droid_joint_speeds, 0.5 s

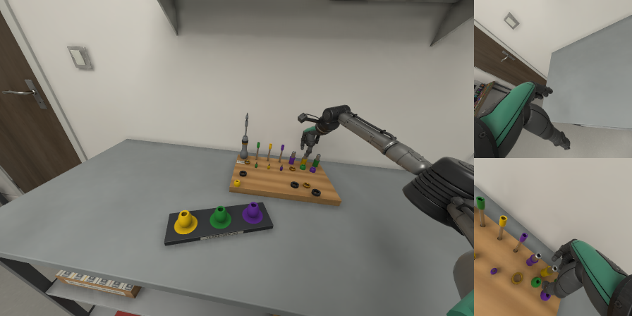R joints 89 62 -69 57 69 -63 17, 635 -557 116, 0 1 -100, 93 -38 0, 31, tips 15 15 124, 15 78 126, 7 43 74, -10 41 66, -21 39 60. L joints 85 66 -39 106 74 -98 30, 507 329 287, 0 0 -100, -100 0 0, 96, tips 15 12 123, 21 -106 124, 4 -106 125, -13 -107 122, -28 -104 102. Torso joints 227. Base. Head -20 23. Camera 153 -33 438, 80 -32 -51, -35 -94 5

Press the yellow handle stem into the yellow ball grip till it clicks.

[0.04, -0.15, 0.04, -0.36, 0.02, 0.05, -0.22, 0.68, 0.000, 0.000, 0.000, 0.000, 0.000, 0.000, 0.000, 0.000, 0.000, 0.000, 0.000, 0.000, 0.000, 0.000, 0.000, 0.00, 0.00, 0.00, 0.00, 0.00, 0.00, 0.00, 0.00, 0.000, 0.000, 0.000, 0.000, 0.000, 0.000, 0.000, 0.000, 0.000, 0.000, 0.000, 0.000, 0.000, 0.000, 0.000, 0.000, 0.000, 0.000, 0.000, 0.00, 0.00]
